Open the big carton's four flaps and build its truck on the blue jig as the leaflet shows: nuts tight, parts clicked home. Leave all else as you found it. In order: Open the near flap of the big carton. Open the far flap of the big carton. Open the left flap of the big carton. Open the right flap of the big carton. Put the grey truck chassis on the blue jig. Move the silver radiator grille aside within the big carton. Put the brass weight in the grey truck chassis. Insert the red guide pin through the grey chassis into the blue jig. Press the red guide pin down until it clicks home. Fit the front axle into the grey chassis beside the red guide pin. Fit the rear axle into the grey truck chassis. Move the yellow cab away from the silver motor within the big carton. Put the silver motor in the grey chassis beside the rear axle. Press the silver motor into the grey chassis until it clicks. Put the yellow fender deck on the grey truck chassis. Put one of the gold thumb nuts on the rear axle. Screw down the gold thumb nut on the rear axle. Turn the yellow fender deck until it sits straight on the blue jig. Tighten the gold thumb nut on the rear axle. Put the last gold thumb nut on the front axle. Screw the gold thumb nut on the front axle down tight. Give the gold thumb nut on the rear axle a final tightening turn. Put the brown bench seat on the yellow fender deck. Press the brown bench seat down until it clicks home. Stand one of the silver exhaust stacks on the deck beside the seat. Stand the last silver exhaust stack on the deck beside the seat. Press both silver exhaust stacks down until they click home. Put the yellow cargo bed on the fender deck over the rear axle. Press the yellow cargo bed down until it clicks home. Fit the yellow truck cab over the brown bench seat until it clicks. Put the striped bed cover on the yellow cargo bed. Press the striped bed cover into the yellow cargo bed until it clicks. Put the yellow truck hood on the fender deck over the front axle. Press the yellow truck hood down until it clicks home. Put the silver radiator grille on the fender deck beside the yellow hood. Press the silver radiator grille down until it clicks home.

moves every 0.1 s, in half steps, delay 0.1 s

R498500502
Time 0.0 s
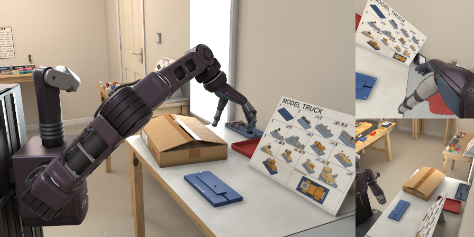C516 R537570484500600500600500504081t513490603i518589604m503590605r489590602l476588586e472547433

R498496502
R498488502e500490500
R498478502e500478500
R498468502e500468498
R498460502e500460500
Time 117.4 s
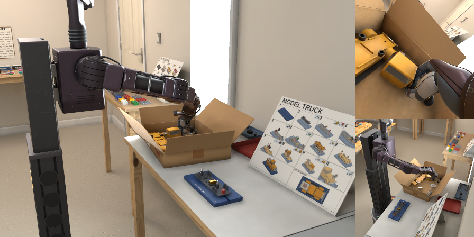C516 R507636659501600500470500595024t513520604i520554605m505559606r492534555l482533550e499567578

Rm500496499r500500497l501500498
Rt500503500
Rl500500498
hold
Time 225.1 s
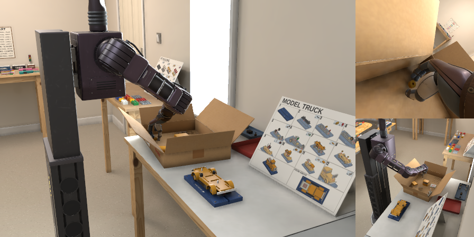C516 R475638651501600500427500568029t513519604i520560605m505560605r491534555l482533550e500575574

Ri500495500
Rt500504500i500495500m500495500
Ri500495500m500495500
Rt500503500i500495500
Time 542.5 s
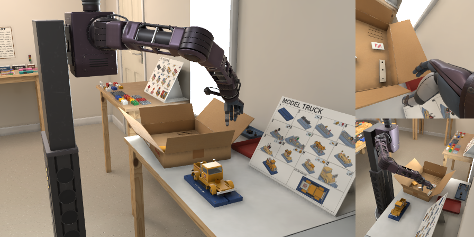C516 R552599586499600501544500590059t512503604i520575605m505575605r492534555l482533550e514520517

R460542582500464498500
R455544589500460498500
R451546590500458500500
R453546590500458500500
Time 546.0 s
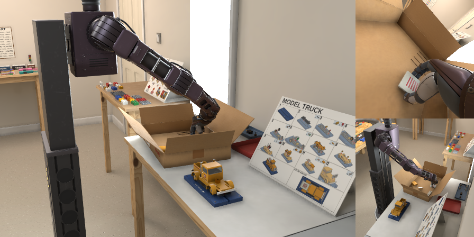C516 R523638642500600500456500590045t512510604i520568605m505568605r492534555l482533550e502558578

Rt501506500i500498500m500498500
Rt501511499i500496500m500496499r500500497l501500498
Rt501515498i499493499m500494498
hold
Rt500514498i499492499m500492499r500500498l501500498
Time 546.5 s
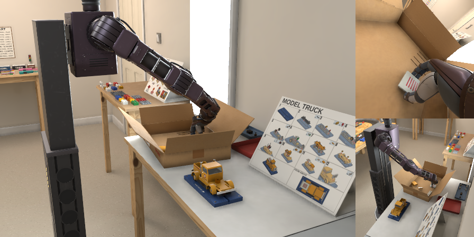C516 R523638642500600500456500590043t513511604i520567605m505567605r492534553l482533549e502558578

Rr500500498
Rr500500498l500500498
Rt501514498r500500498l500500498
R498496498500502500500
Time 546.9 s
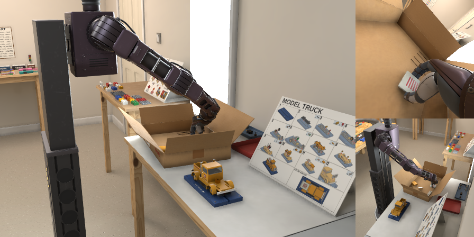C516 R523638642500600500456500590042t512512604i520566605m506567605r492534551l483533547e502558578

R499478484500508498500r500500498l500500498
R500460464500518498500e557464409
R499446437500528500500
R496444418500536502500r500501498l500501499
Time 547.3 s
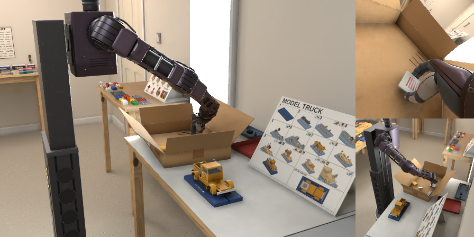C516 R524633639501600500462500593042t513512604i520566605m506567606r492534549l482533544e508554569

R495442414500540502500
R494446418500540502500
R490450422500538502500e518430418
R490448422501538504500e493470394
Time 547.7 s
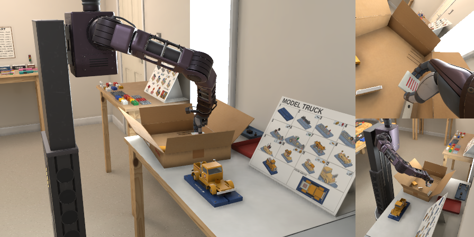C516 R523622621501600500488500599042t513512604i520566605m506567606r492535548l482534543e518538547

R492448418500538502500r499501499l500501499e475494381
R495444414500540500500
R497442411500544500500
R497442411498544500500
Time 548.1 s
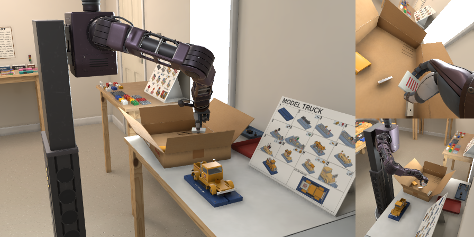C516 R522611604500600501516499599042t513512604i520566605m506567606r491535547l482535543e514534524

R496446409498544500500
R496452407498544500500
R495466403500546500500
R496484399500548500500
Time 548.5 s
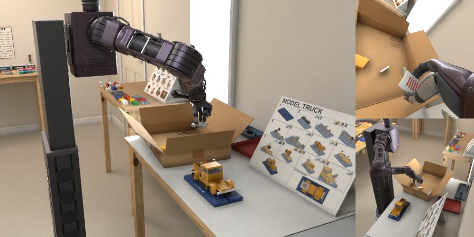C516 R522600584500600500546499589042t513512604i520566605m506567606r491535547l482535543e502530503

R496506397500548502500
R497530401498546502500
R496550407498544500500
R497560413500544500500
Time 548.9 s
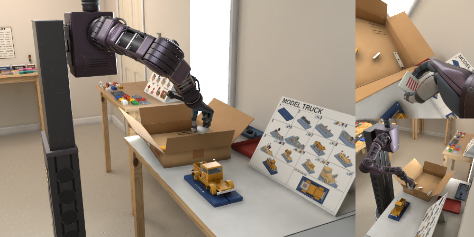C516 R521600563500600501573500568042t513512604i520566605m506567606r491535547l482535543e489525489

R496562421500540500500
R498562433500532500500
R500556451500522500500
R501548471498512500500
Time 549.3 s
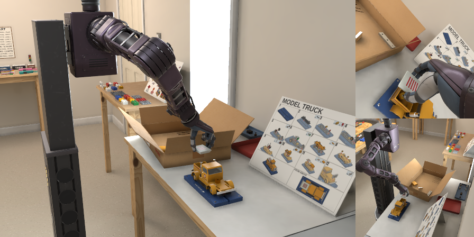C516 R521613546500600501589499545042t513512604i520566605m506567606r491535547l482535542e484526486

R502536487
R501520496
hold
hold
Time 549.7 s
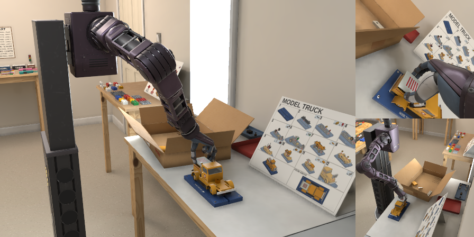C516 R521621542500600500592500540042t513512604i520566605m506567606r491535547l482535543e485529487

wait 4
R500500502
R502500502498498498500
R502500502
R502500502498500498500
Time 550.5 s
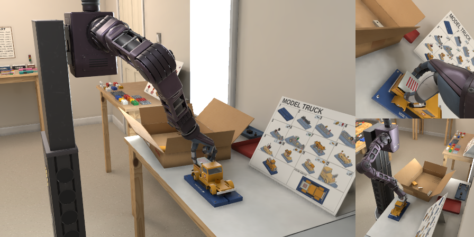C516 R522621542501600499591500541042t513512604i520566605m506567606r491535547l482535543e485529487

hold
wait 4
R498502500
R498504498
R498506498
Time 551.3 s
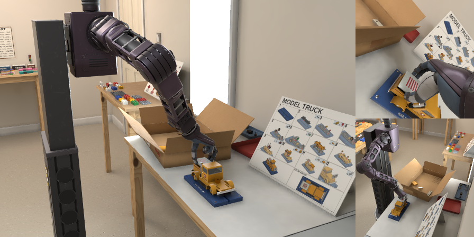C516 R522621542501600499591499541042t513512604i520566605m506567606r491535547l482535543e485530488

R500508500
R500508502
R499506504
R498504502
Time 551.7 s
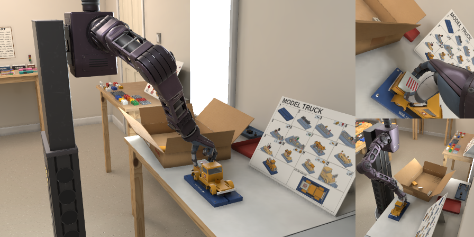C516 R522623541501600499591500541042t513512604i520566605m506566606r491535547l482535542e485530488

hold
R498502502
hold
hold
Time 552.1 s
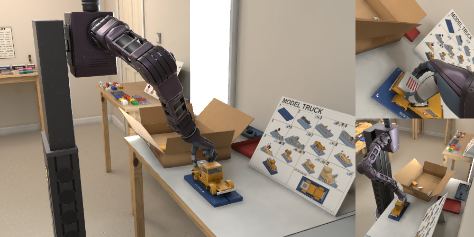C516 R522624541501600499591499541042t513512604i520567605m506566606r491535547l482535543e486531488

Rt501511499i500494500m499494499r500501500
Rt500504500i500498500m500498500r500501500
Rt500499500i500501500m500501500r500499500
R500500500t500497500i500503500m501503500r500499500
Rt500495500i500505500m500505500
Rt500494500i500506500m500506500r500499503l500499503
Rt500496500i500504500
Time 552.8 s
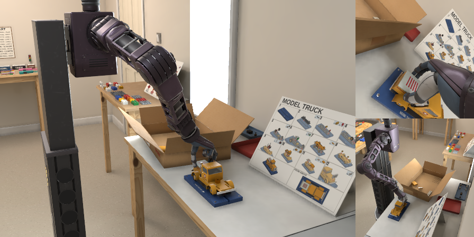C516 R522624541501600499591500541048t513509605i520570605m506569606r491535547l482535542e486531488

Rm500502500r500499506l501498505
Rl500499502
hold
Rt500501500r500500502l500500501
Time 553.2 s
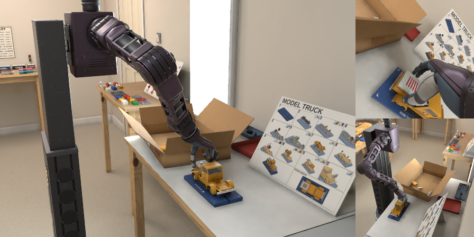C516 R522624541501600499591500541056t513505605i520573605m505574606r491534552l482533547e486531488

Rr500500502
R498496502
R498484502r500500502l501500501
R500476502r500500501l501500501
R500480502l500500501
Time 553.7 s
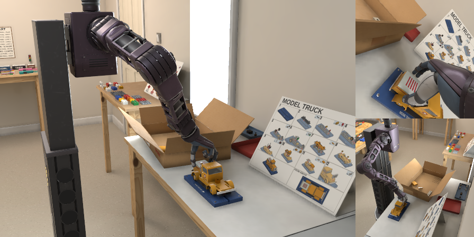C516 R522623541501600499591500541055t513506605i520573605m505574606r491534555l482533548e485530488

Rl500500502
R498496502
hold
hold
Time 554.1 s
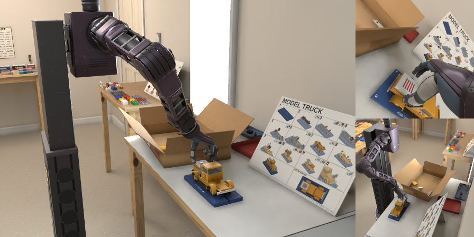C516 R522620541501600499591500541055t513506605i520573605m505574606r491534555l482533550e485528487

R500500502
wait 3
R498500502500500502500t500512500i500488500m500488500
R496498503
R496498503502500502500t500511500i500489500m500487500
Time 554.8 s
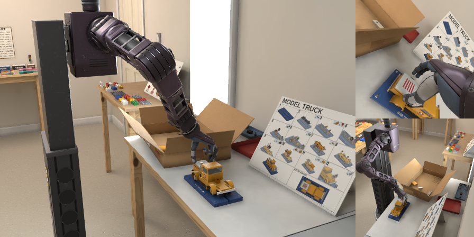C516 R522620541500600499591500541045t513510605i520568606m505568606r491534555l482533550e485528487

Rt500510500i500494500m500494499
Rt500503500i500494500m500494500
Rt500503500i500495500
Rt500502499i500497499m500497499
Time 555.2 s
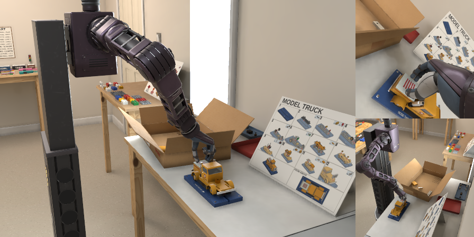C516 R521620541500600500591500541025t513520605i520558606m505558606r491534555l482533550e485528487

Rt501513497i499494499m500494498r500500499l500500498
Rt500504499i500497499m500497499r501500500l501500500
Rt501510497i499494499m500494498r500500498l501500498
Rt499495502i501502501m500502501r500500501l500500501
